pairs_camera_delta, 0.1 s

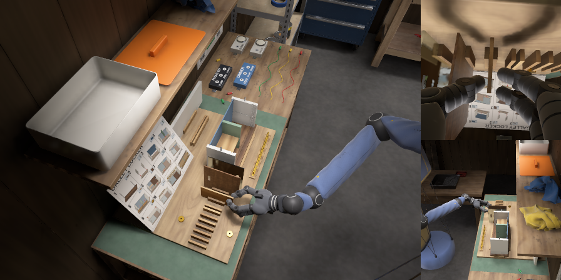R 100 255 1364, -80 5 60, -38 74 -56, 16, tips 0 -20 177, 15 18 178, -15 19 178. Base. Camera 1332, -1 -61 -79

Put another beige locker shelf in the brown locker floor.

position x=-7 y=+1 z=+5 rotation rx=-0.1 ry=-0.2 rz=+0.1 grip=-1 thumb thumb_x=+0 thumb_y=+0 thumb_z=+0 index index_x=+0 index_y=+0 index_z=+0 middle middle_x=+0 middle_y=-1 middle_z=+0 | base forward=+0 left=+0 turn_left=+0.0
